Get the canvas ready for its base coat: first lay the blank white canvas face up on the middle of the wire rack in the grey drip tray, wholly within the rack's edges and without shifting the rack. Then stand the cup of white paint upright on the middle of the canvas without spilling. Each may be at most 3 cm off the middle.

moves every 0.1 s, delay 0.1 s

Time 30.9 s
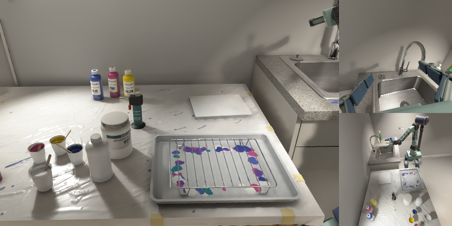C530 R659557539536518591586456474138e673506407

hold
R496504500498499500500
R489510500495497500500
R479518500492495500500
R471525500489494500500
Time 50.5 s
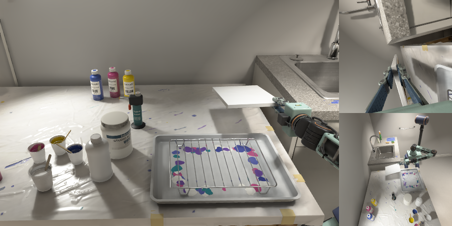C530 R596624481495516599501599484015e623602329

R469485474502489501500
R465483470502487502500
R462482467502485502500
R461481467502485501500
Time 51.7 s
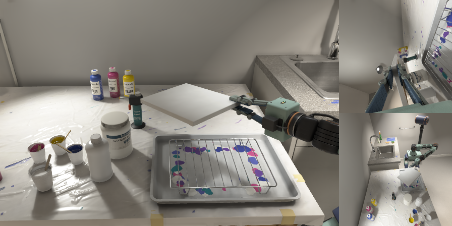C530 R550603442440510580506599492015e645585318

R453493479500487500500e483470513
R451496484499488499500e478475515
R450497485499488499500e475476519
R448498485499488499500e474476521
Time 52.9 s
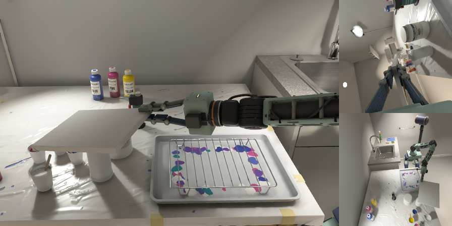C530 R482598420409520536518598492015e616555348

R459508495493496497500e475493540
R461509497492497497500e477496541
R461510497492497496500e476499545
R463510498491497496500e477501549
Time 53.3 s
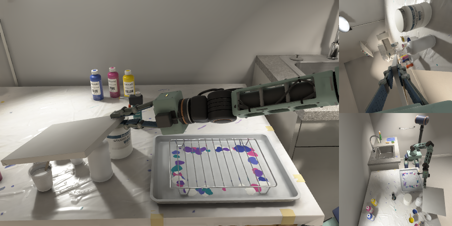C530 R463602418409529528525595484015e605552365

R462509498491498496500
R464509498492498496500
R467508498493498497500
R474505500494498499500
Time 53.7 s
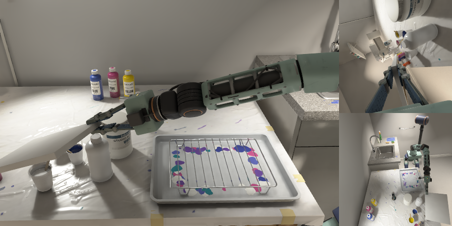C530 R447605417411539523533591475015e595555386

R482504501495498500500
R491503501497499500500
hold
hold
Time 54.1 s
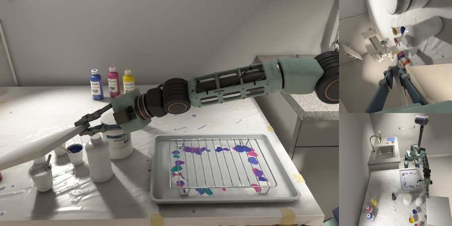C530 R441607417411542519535589471015e590564398

R500500499499500501500
R499500500
R499504500499500500500
R499509500499501500500
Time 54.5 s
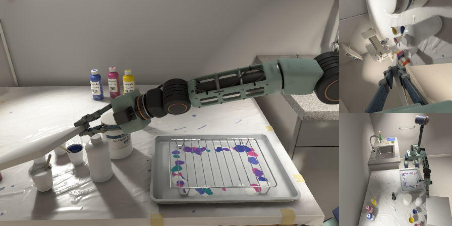C530 R440607417411542519535589470015e590565398

R497514499499501499500
R497516497499501499500
R498517500
R498515498499500500500
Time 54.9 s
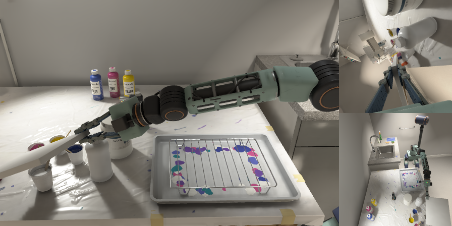C530 R440613417412544520537588469015e588569398

R500512499
R502508499
R505505496500500500500
R507503494501499499500
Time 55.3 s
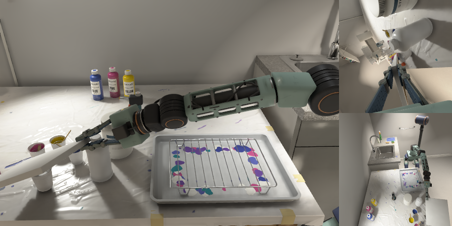C530 R440619416412544519537587468015e587572398

R510500493502498499500
R513499491502497498500
R516498490503496497500
R520498489504495497500
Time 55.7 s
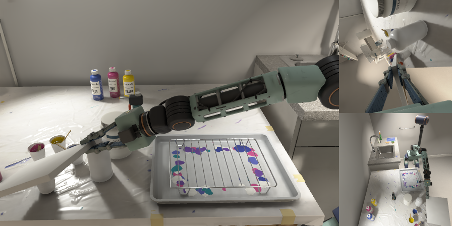C530 R445619412413545518540588473015e590565394

R522499490506495497500
R524498492506494496500
R525498493505495496500
R527499495505495497500
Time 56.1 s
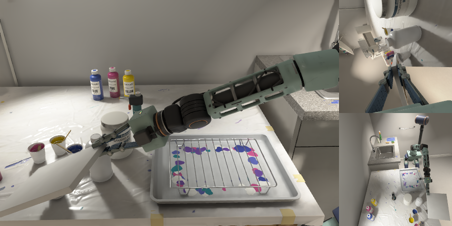C530 R454618409413547514545588485015e595554390

R526500495505496498500
R526500498503496498500
R526500499502497499500
R527500500502498499500
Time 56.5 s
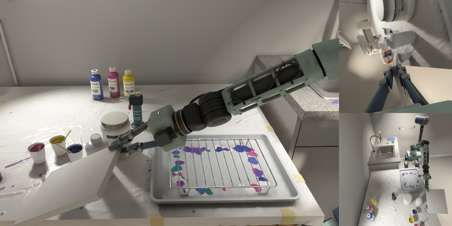C530 R466617407413548511548588494015e603544386

R527500499502498499500
R527500500501498499500
R527500501500498499500e515486493
R527500501500498499500e515487493
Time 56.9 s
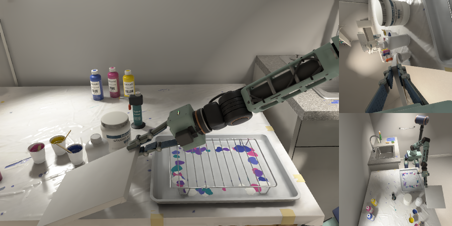C530 R478617407413548509548588498015e609537382

R527500501e516487495
R527500501500499499500e516487497
R525500501e514488499
R523500501e513489499
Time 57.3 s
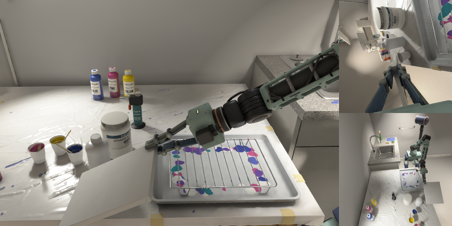C530 R490617407413548507548588499015e616531378

R518500501500500499500e510491500
R513500500500499499500e507494501
R507501501e504497502
R502501500e501499502
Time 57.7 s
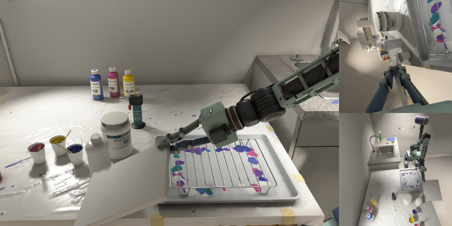C530 R497617408413548507548588500015e621528378

Re500499502
hold
R500500500
R499496500
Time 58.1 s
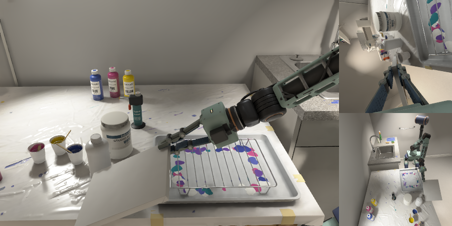C530 R497617408413548507549587500015e621528378

R499491500
R500484500500500501500
R502480501500500503500
R510480501499500505500
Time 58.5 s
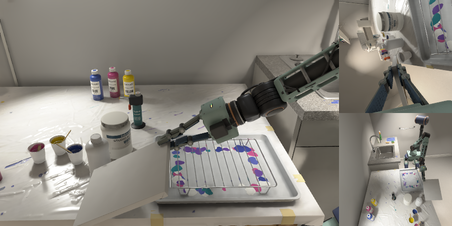C530 R497614408413549507549587500015e623526379

R519482502499500506500
R529488505500501506500
R537495507500501505500
R542501508500500504500
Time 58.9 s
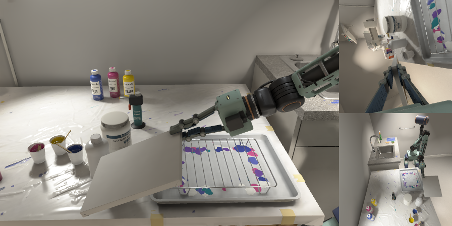C530 R507607409409542507542591500015e631521378

R544504510500500504500
R543505514500500503500
R541506519500500502500
R537506527
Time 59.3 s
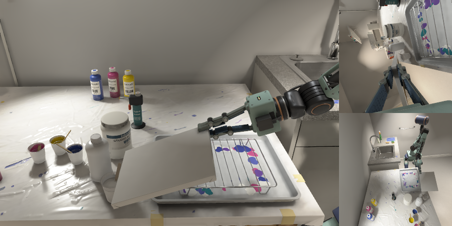C530 R526608414408537507537593500015e639516380

R532507533499499500500
R530507538
R529507541
R528507541499500500500
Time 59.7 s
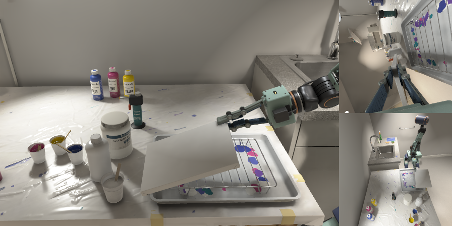C530 R541611429407537505537593500015e641513389

R528508541499499499500
R528508542
R527508540500500499500
R525509537
